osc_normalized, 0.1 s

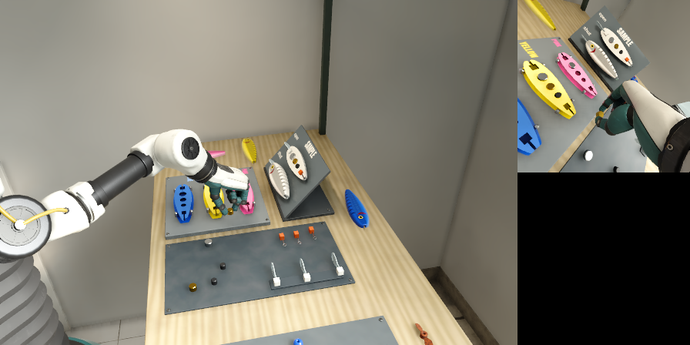R 449 -464 59, 0 1 -100, 90 -43 0, 4, tips 15 32 124, 16 57 125, 7 44 67, -10 40 59, -22 40 54. Base. Camera -148 -978 646, 69 49 -53, 56 -83 -4

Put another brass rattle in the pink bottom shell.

[0.139, 0.054, -0.001, -0.003, 0.002, -0.103, 1.00, 0.000, 0.000, 0.000, 0.000, 0.000, 0.000, 0.000, 0.000, 0.000, 0.000, 0.000, 0.000, 0.000, 0.000, 0.000, 0.000, 0.000, 0.000]
